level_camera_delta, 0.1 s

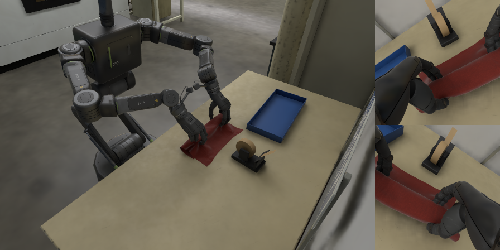R 45 745 797, 12 98 12, 77 -1 -63, 42, tips 14 15 125, 24 72 126, 6 72 126, -10 41 61, -21 40 55. L 143 745 912, -10 99 -14, -78 1 63, 42, tips 15 -15 125, 24 -72 126, 7 -72 125, -10 -40 60, -21 -40 54. Base. Camera 1592, 0 64 76, 100 0 0

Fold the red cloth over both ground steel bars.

R467471526499500499485t503533492i498483496m499484495r500500498l500500499 L466472527499499499485t503467492i498518496m499516495r500500499l500499498 B500500500
